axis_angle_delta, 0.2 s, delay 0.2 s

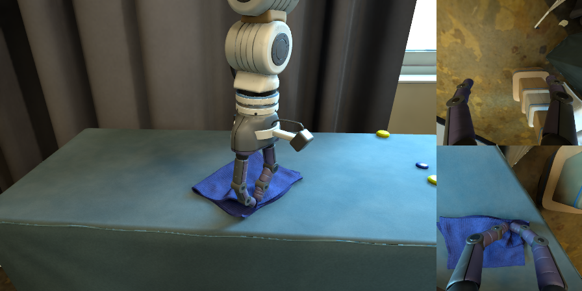R 169 -558 25, 0 0 -100, -9 100 0, 0, tips 0 -8 146, 0 8 147. L 559 279 223, 0 0 -100, 0 -100 0, 126, tips 0 75 146, 0 -74 147. Camera -123 -257 320, 71 -56 -44, -63 -78 -3

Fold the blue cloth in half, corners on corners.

right position: 0.9 0.0 2.6; thumb: 0.0 3.1 -2.1; index: 0.0 -4.5 -3.6
left position: 0.0 0.0 0.0
